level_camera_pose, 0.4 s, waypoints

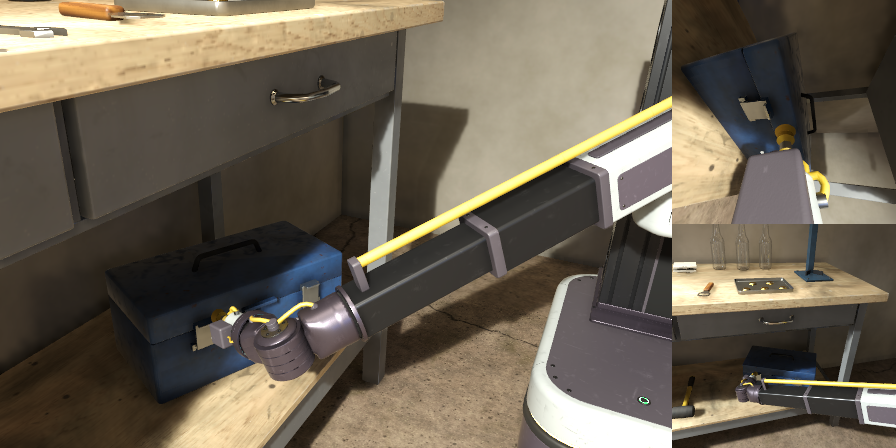R -179 508 794, -61 23 76, -14 -97 18, 40. Camera 682, 1 40 92, 100 -2 0
R455627449439523576486403518040

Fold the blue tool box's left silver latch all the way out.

R447632458439523576485403518040
